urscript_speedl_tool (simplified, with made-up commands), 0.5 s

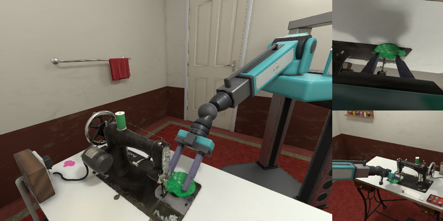R 24 389 380, -48 68 -56, 76 0 -65, 61. Camera 1168, -1 34 94, 100 3 0

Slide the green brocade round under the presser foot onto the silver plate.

speedl(in_tool([-0.002, 0.000, 0.002, -0.05, 0.00, -0.04]), a=5)
rq_move(134)
